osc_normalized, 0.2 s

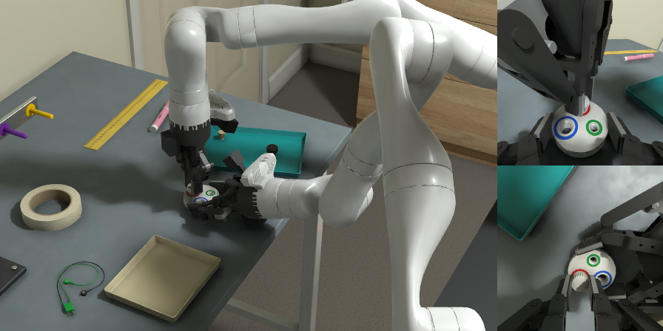R 653 27 850, 0 -1 -100, -89 45 0, 23. L 621 28 821, 93 -1 -37, -1 -100 0, 69. Camera -96 1053 1813, 42 -69 -59, -85 -52 0

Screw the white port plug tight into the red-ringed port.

[0.000, 0.000, 0.000, 0.000, 0.001, 0.010, 0.11, 0.000, 0.000, 0.000, 0.000, 0.000, 0.000, -0.41]
